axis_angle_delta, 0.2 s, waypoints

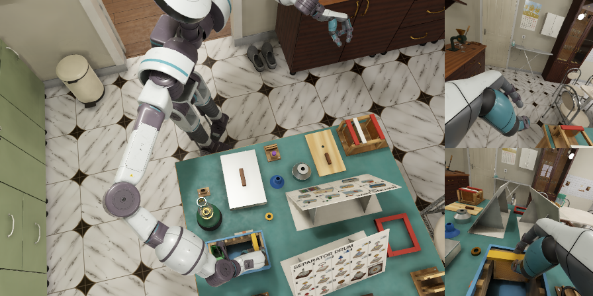R 519 -658 144, 0 36 -93, 94 32 12, 0, tips 25 46 154, 31 81 158, 8 43 95. L 621 371 340, 50 -49 -71, -71 -70 -2, 6, tips 29 -36 154, 30 -81 155, 7 -43 95. Base. Camera 538 -828 1661, -19 35 -92, 94 33 -7

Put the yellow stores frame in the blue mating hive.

right position: 0.0 0.0 -0.5; rotation: -0.22 -0.92 -0.33 0.1; thumb: 0.3 1.2 -0.4; index: -0.1 -1.1 -0.3; middle: 0.0 -0.1 0.0
left position: 0.0 0.0 0.0; gripper: 0.6; thumb: 0.0 0.0 0.0; index: 0.1 0.0 0.0; middle: 0.0 0.0 0.1
base: 0.0 0.0 0.0
